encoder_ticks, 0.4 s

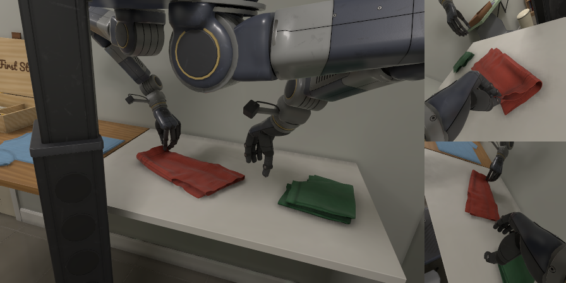R joints 54 99 -115 128 92 -29 -17, 295 -78 152, 1 -1 -100, 12 99 -1, 60, tips 15 9 124, 21 85 126, 4 84 125, -12 85 122, -28 87 109. L joints 107 94 -139 104 139 -49 -122, 198 342 44, 2 -8 -100, -22 97 -8, 0, tips 14 -41 125, 21 -51 126, 3 -52 126, -13 -47 122, -27 -49 110. Torso joints 589. Base. Camera -119 -584 462, 45 81 -37, 89 -46 7
2659,3179,740,3507,3097,1721,1857,60,15,9,124,21,85,126,4,84,125,-12,85,122,-28,87,109,3264,3114,464,3230,3632,1492,664,0,14,-41,125,21,-51,126,3,-52,126,-13,-47,122,-27,-49,110,589,0,0,2048

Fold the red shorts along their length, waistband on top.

2659,3179,740,3507,3098,1720,1857,60,15,9,125,21,85,126,4,84,125,-12,85,122,-28,87,109,3261,3084,454,3203,3617,1495,657,0,20,-80,103,19,-28,115,4,-41,120,-13,-46,122,-27,-49,110,589,0,0,2048
